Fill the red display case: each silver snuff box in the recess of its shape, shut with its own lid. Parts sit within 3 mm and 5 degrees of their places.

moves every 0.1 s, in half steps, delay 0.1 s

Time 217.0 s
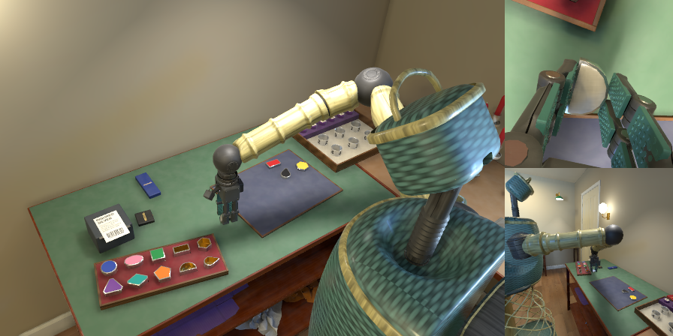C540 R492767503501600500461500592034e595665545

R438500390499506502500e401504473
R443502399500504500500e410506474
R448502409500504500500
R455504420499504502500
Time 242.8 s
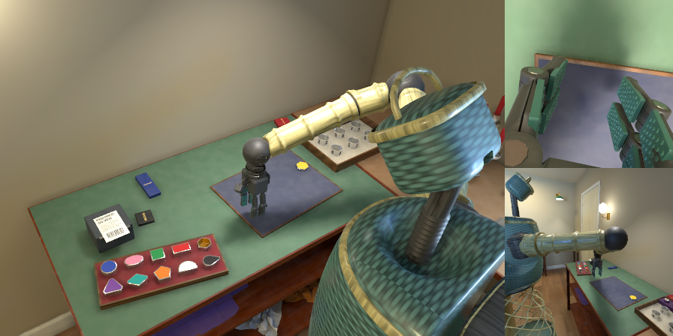C540 R520767526500600499448500585054e631668549

R568498607501486498500e588512491
R570500606503488499500
R571500604502488501500
R568498605500488500500
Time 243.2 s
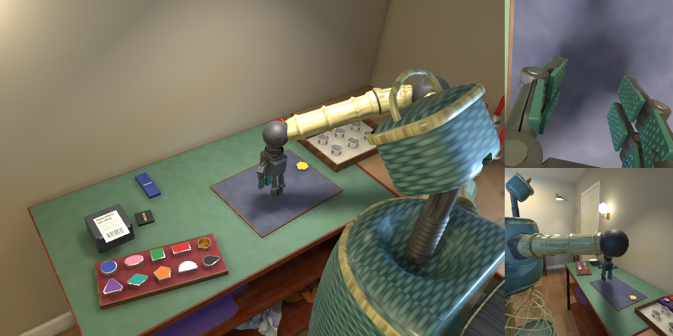C540 R536767550500600500439500579054e650670546

R568500605501488498500
R568500607503490499500e553516487
R566502605502490501500
R563504595502492501500
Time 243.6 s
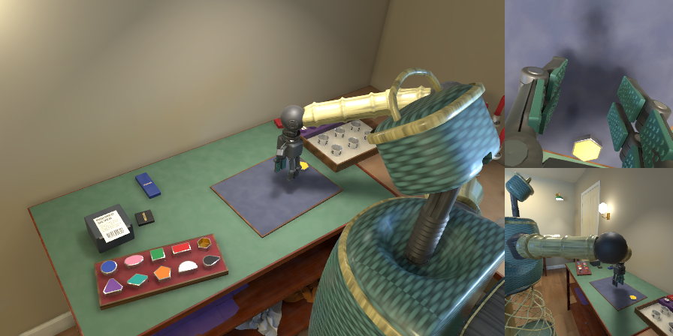C540 R552768573500600499432500574054e662673543

R556506586503494499500
R546510572501494498500
R540514561
R532518548
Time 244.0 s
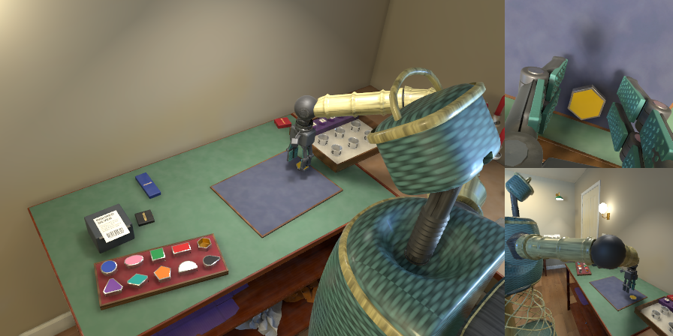C540 R563770590500600499429501571054e666675542

R523518536
R511518521
R505514510
R502508501
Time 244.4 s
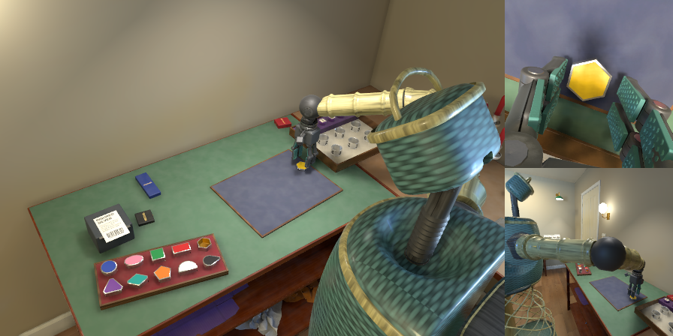C540 R567774596500600499429501571054e666676542

hold
hold
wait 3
R496498499
hold
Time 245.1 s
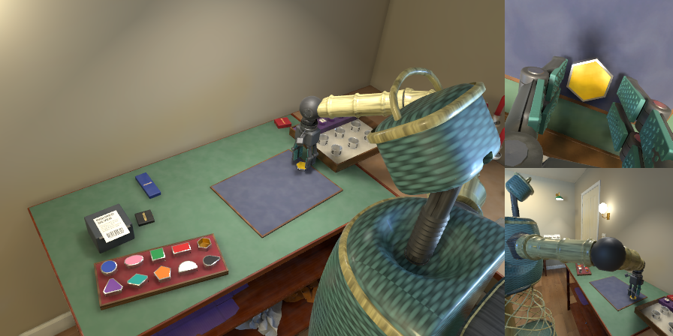C540 R567775596500600499430500571054e666676542

R499498497
hold
hold
hold
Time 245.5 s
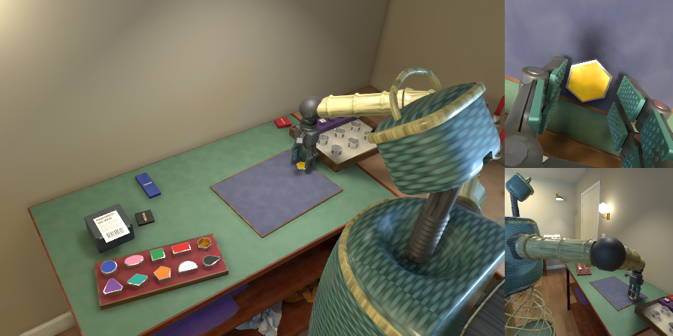C540 R567774595500600499430500571054e666676542

R499508497
R499520497
R501526498
R500524500
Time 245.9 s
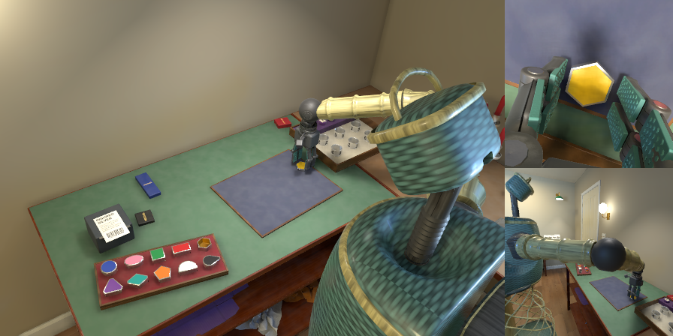C540 R567778595500600499430501571054e665677542

R498518499
R499512497
hold
hold
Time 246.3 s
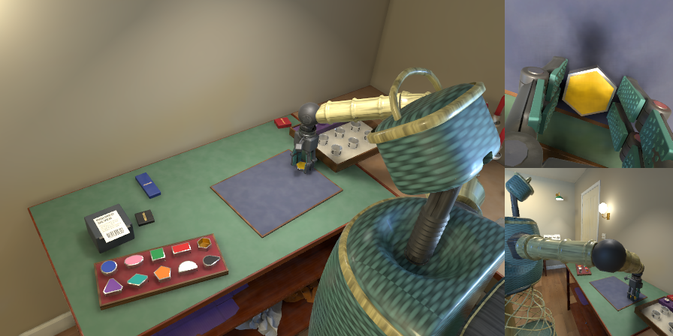C540 R566781595500600499429501571054e664678543

R500500500502500501485
hold
hold
hold
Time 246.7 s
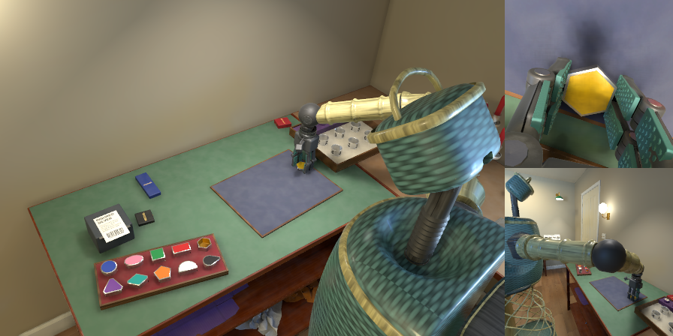C540 R566781595500600500430500571047e664678543

hold
R498498499500500500492
hold
R501498498
R501498498
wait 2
R499480497
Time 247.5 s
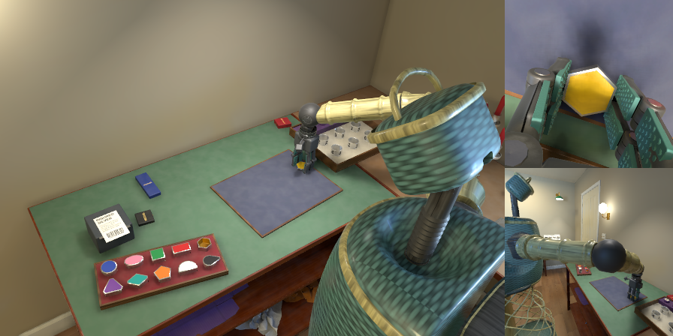C540 R567781595500600500430500571047e664678543

R494462494e508492496
R476446472500498500500e505492498
R456442446e496484501
R439454423e476478506
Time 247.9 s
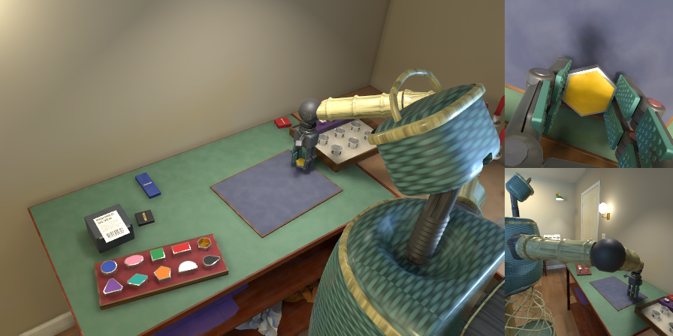C540 R563773591499600500429499570047e665675542

R425470407498498499500e467482509
R419482401498496499500e450486514
R417492400498496499500e446486514
R418498398500496500500e437490515
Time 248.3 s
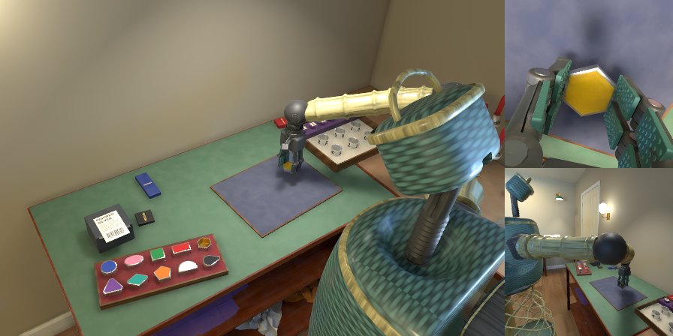C540 R546767571500600500428500569047e656672545

R418498398
R418498398499496502500
R417500400497496501500
R419500401498496499500e416492510
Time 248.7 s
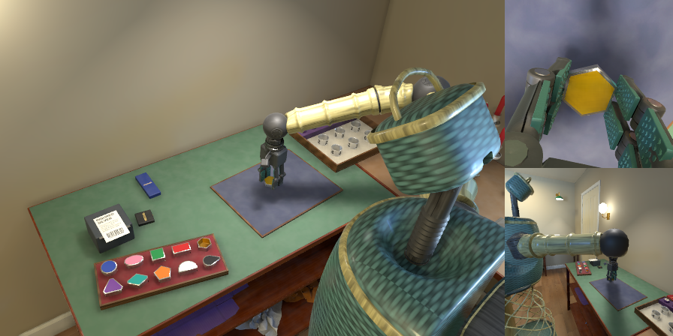C540 R528767549500600501426500567047e639669548

R419500401500496500500e408498507
R419500401499496502500
R417498400499496502500
R419500401
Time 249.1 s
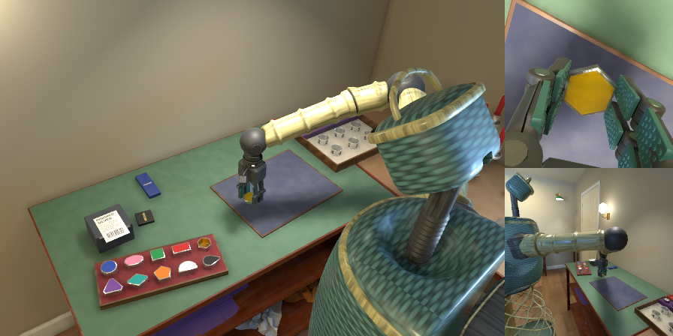C540 R510767527500600500424500565047e617667549

R421500401498498499500e397500490
R426502410498496499500e404508489
R434502419
R442504430
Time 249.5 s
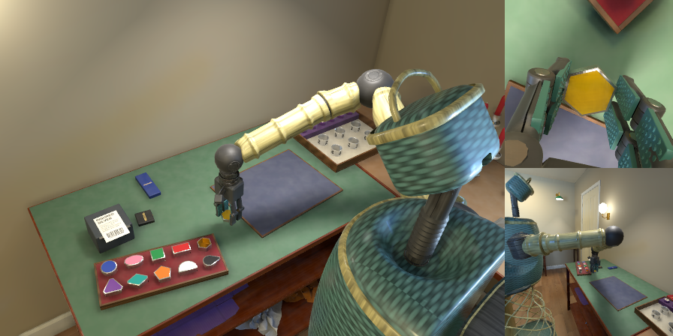C540 R495767509501600500423501563047e600667547

R452508438499498502500
R461508450
R469510463
R479510475
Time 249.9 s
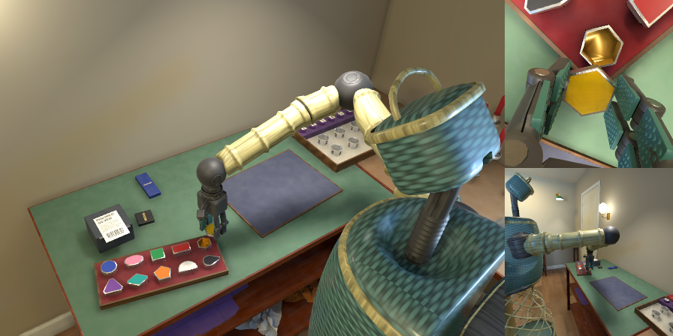C540 R483769494500600500422500563047e582668542

R488510487
R496506494
hold
hold
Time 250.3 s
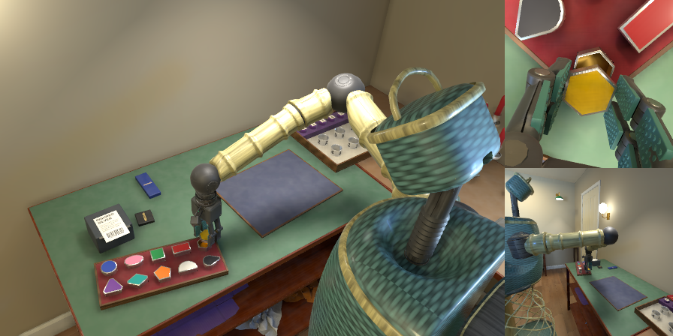C540 R481771491500600500422500563047e580669542

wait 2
R500500500
R502500501
hold
R500500500
hold
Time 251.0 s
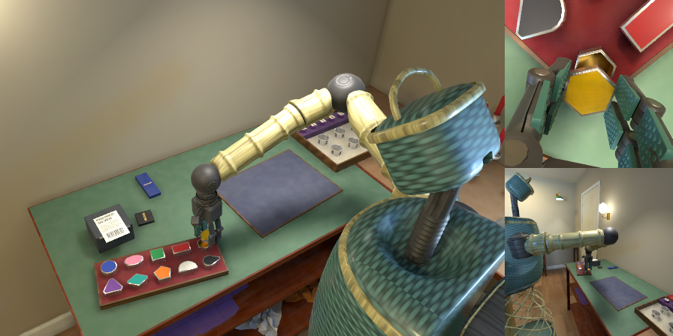C540 R481771492500600500422500563047e580669542

hold
R495502492
R488504485
R486508484
R490510488
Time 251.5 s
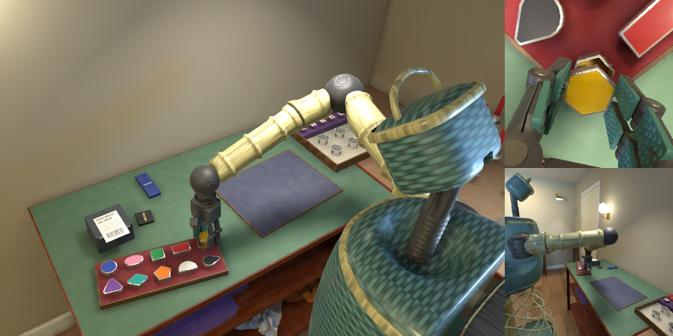C540 R479772490500600500422500563047e577669541

R496510494
R499508497
R501510498
R500512500
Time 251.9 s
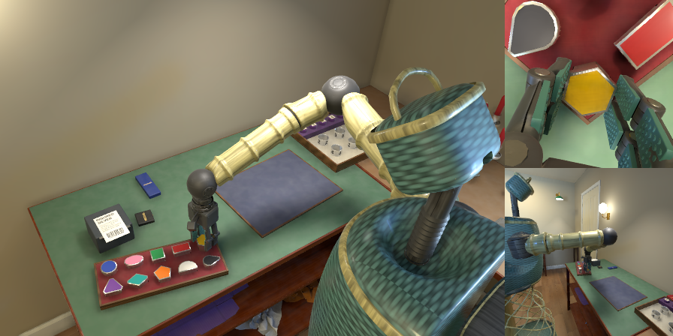C540 R478774488500600500422500563047e576671541

R498516499
R500520500
R500516500e501518503
Re500512500
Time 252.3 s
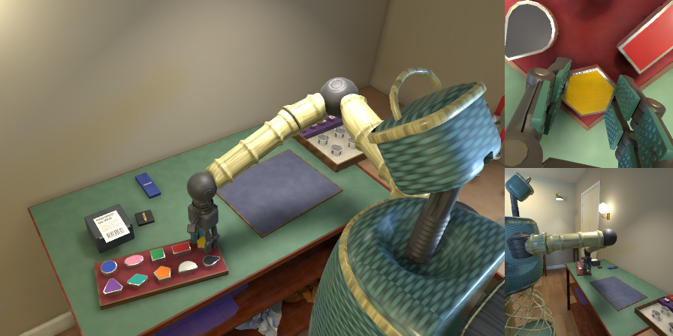C540 R478776488500600500422500562047e576672541

hold
hold
R500506500500502500510
R500502500500502500507
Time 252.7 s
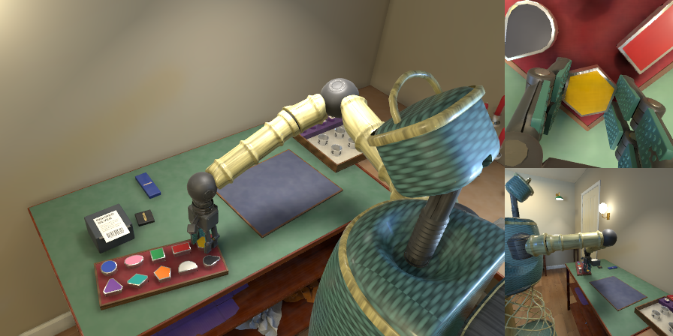C540 R478776488500600500422500562047e576672541

R500502500500500500500
hold
hold
hold
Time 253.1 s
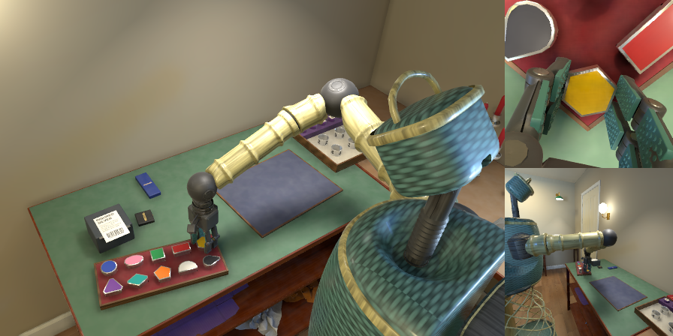C540 R478777488500600500422500563054e576672541

hold
hold
R500480500
R500456500
R503426497
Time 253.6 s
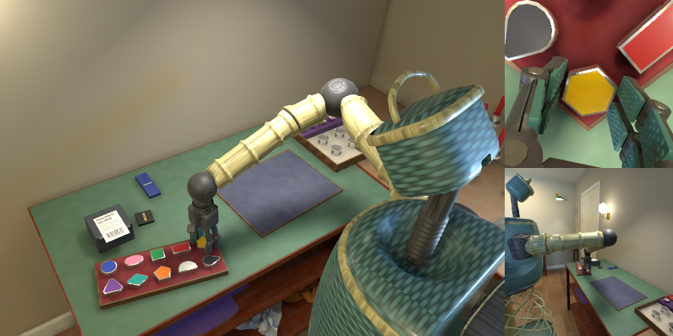C540 R478774489500600500422500563054e577670541

R511406493e525454503
R528392487
R551392478501500498540
R577414464501500498540
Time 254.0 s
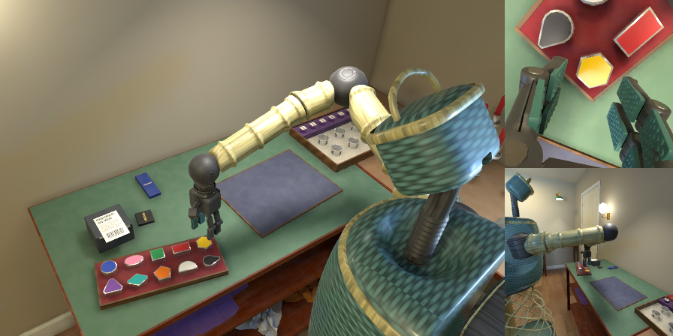C540 R483752486500600500422500563054e585657541

R593438455500500500540
R590462458498500499540e559476507
R576480466499500497521e549488507
R554490475e532494505
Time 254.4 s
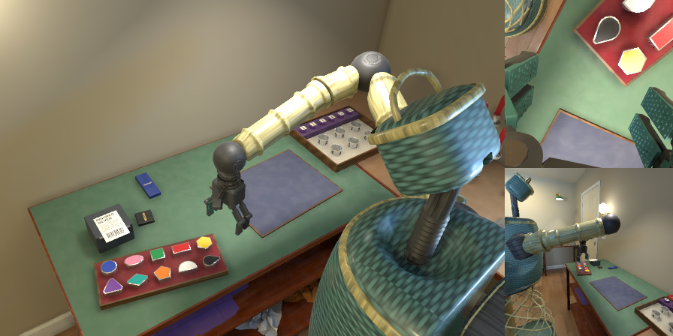C540 R501740478499600500422499563110e598650543

R534494483
R516498491
R505502498
hold
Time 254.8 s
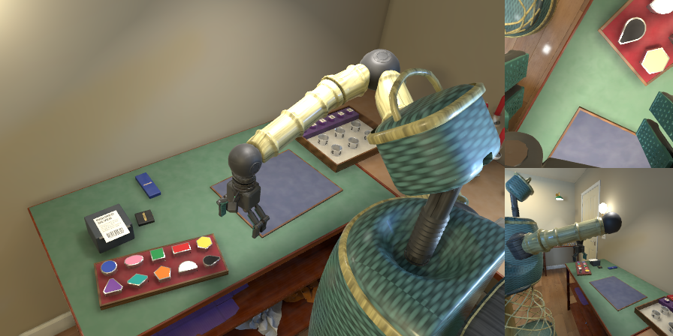C540 R507739475500600500422500563112e601650543

hold
hold
hold
hold
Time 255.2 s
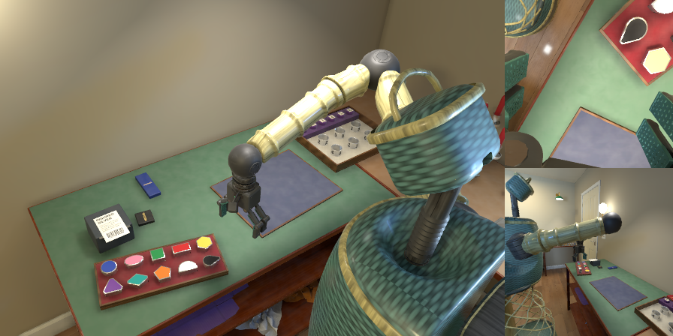C540 R508739475500600500422500563112e601650543

hold
hold
hold
hold
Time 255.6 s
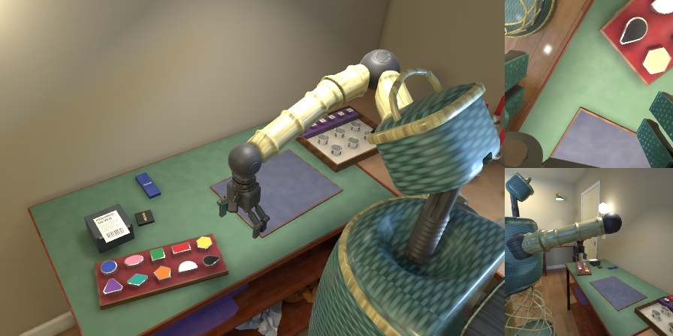C540 R508739475500600500422500563112e601650543

done
